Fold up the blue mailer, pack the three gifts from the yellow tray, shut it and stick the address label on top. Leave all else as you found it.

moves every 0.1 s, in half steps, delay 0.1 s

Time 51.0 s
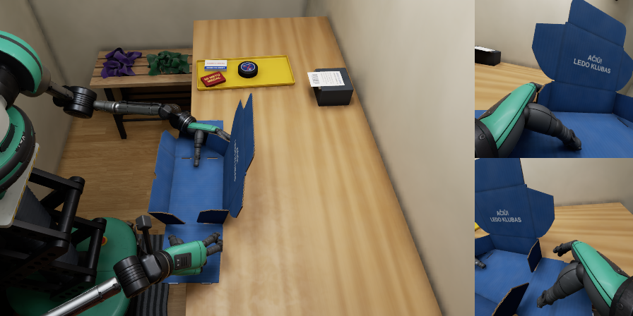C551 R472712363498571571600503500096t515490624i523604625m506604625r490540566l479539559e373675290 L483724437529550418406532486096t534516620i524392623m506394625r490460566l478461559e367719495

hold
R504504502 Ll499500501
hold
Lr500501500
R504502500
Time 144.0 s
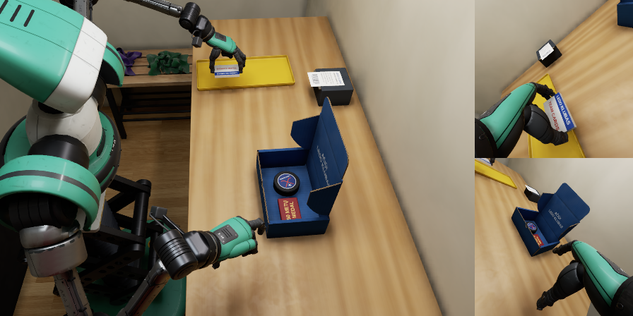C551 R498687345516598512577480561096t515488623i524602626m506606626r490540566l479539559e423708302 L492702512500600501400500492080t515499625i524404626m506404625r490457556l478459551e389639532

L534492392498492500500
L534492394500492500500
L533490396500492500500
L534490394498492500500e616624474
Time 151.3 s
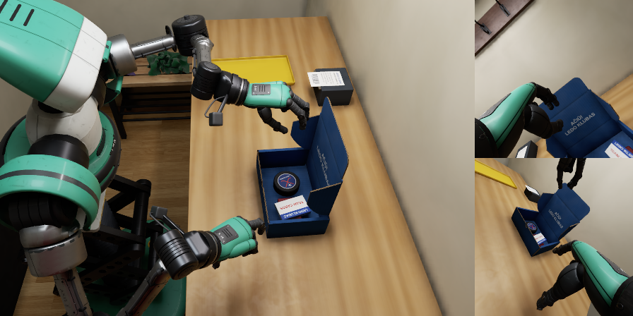C551 R498687345516598512577480561096t515488623i524602626m506606626r490540566l479539559e423707302 L530655403553585497415553505027t515474624i524433625m506432625r490460566l479461559e468650487

R532512508517506517500 L551464481501494516500t500501500i500499500m500499500
R550518509525510523500 L577454474501494520500
R554520509527510525500 L587462475501494516500
R552518511527510525500 L587478485499496510500
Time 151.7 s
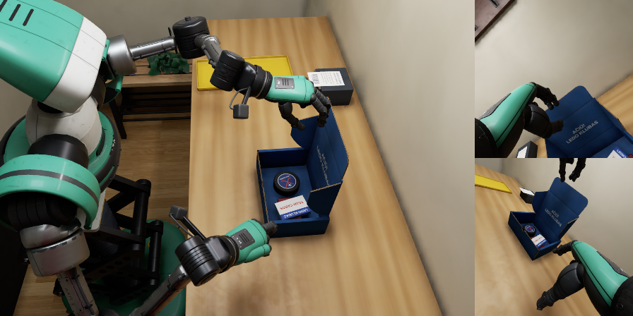C551 R506691348502596526583484554096t515488623i524602626m506606626r490540566l479539559e429707304 L544648399542591499409542502028t515475624i524432625m506431625r490460566l479461559e471644474

R551518513527510525500 L579494492
R551520515529510526500 L560512499t500498500
R551520513529510526500 L534528500t501492498i500503499m500503499r500500498l500500499e502508492
R550520511527510525500 L514540499t500498500i500500501m500501500r499500500l500501500
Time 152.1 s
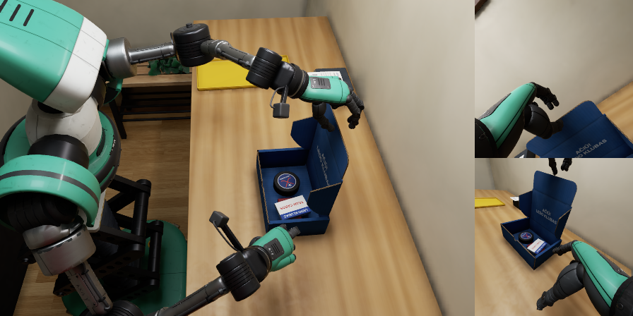C551 R517695351485588546589491545096t515488623i524602626m506606626r490540566l479539559e438706309 L556650398540592499408540501026t515473624i524432625m506432625r490460566l479461559e472644467

R550520511527510525500 L502546500t500492498i500503499m500504499r500500498l500500499
R549520513527510525500 L498538500t499504501i500499501m500499501r500500501l500500501
R549522513527512525500 L496520500
R549522513527512523500 L498504500
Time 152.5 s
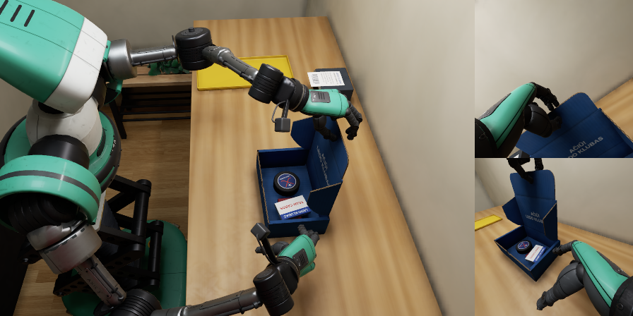C551 R527699355473572564593501538096t515488623i524602626m506606626r490540566l479539559e445706315 L557657398541591499409541501024t515472624i524433625m506433625r490460566l479461559e472648469

R549522513527510523500
R547522512525510525500
R547524512525510525500
R549524513527510525500
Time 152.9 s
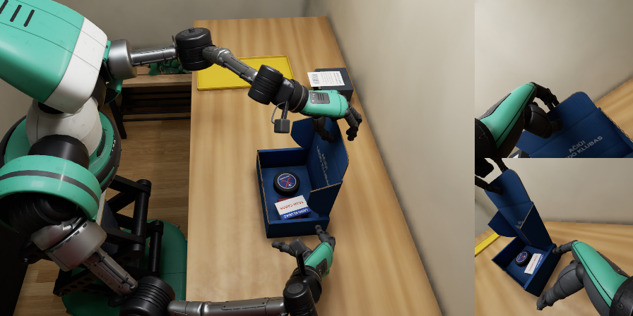C551 R537703358466553578594512532096t515488623i524602626m506606626r490540566l479539559e452703321 L557657397541591499409541501027t515474624i524432626m506432625r490460566l479461560e472648469

R549522515527512525500
R545522516525512525500
R537520522521510521500
R524516537517506515500
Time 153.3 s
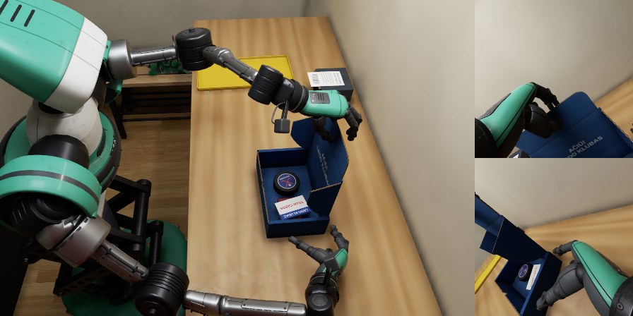C551 R547707362465530588593524529096t515488623i524602626m506606626r490540566l479539559e459699327 L557657397541591499409541501027t515474624i524432626m506432625r490460566l479461560e472648469

R509512553510504509500
R497510558504502504500
R491512552
R492520534
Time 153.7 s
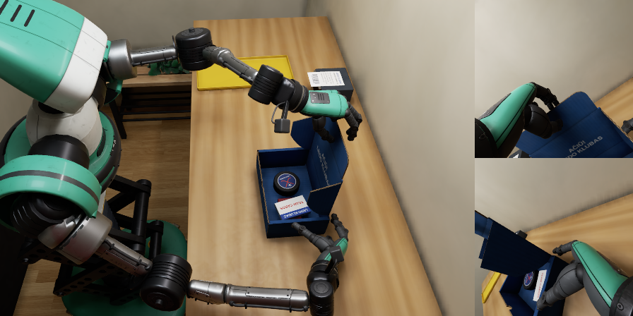C551 R547709374465524590592527529096t515488623i524602626m506606626r490540566l479539559e459702332 L557657398541591499409541501027t515474624i524432626m506432625r490460566l479461560e472648469

R495526516
R496524504
hold
Rt492503501
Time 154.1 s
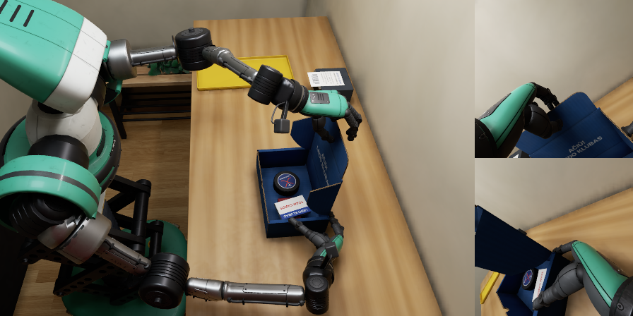C551 R547713375465524590592527529096t523485622i524602626m506606626r490540566l479539559e458703333 L556657397541591499409541501027t515474624i524432626m506432625r490460566l479461560e472648468

Rt489504501 Lt500496500i500506500m500505500
Rt487505501
Rt486506501 Lt500496500i500506500m500505500
Rt485506501 Lt500496500i500506500m500505500
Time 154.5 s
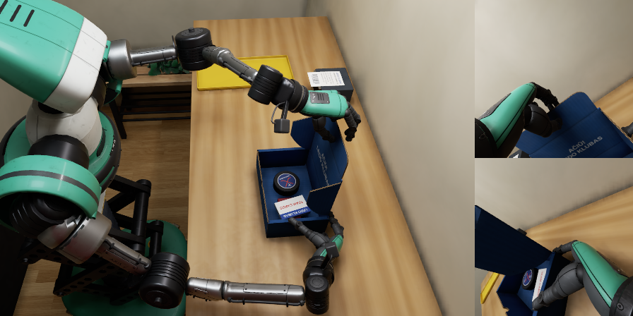C551 R547713375464524590592527529096t522485622i524602626m506606626r490540566l479539559e458703333 L556657397541591499409541501018t515470624i524438626m506437625r490460566l479461560e472648469

Rt484507501 Li500506500m500505500
Rt484507501 Lt500497500i500506500m500505500
Rt483508501 Lt500496501i500506500m500505500
Rt483508501 Lt500496500i500506500m500505500
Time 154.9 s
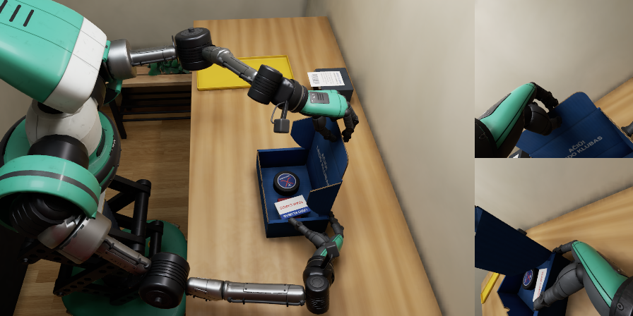C551 R547712375464524590592528529096t520485622i524602626m506606626r490540566l479539559e458703333 L556657397541591499409541501009t515467624i524444626m506443625r490460566l479461560e472648469

Lt500495500i500505500m500505500
Rt483509501 Lt500498499i500503499m500505499
Rt482509501 Lt501491497i498506497m500503498r500500499l500500499
Lt502482494i497510496m499505497r500500497l500500497
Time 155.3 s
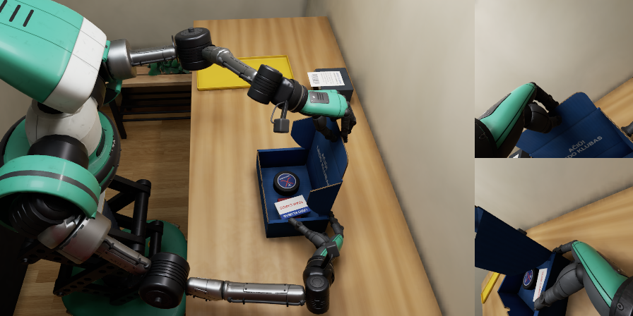C551 R547712375464524590592528529096t519486622i524602626m506606626r490540566l479539559e458703333 L556657397541591499409541501005t514467625i524448626m506448625r490460566l478461560e472648468

Rt482510501 Lt503474490i497511495m499506496l501500497
Rt482510501 Li498509496r500500497
Rt481510500 L494502502501500490500i498508496r500500497l501499498
L474502501501500476500t503476491i498508496l501499498
